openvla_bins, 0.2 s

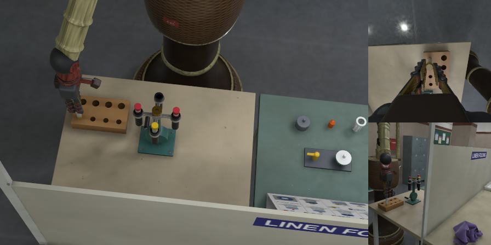R -346 -57 1978, -3 43 90, 10 -90 43, 19. Camera 1908, 4 -43 -90

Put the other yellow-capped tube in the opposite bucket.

129 119 109 128 128 128 24
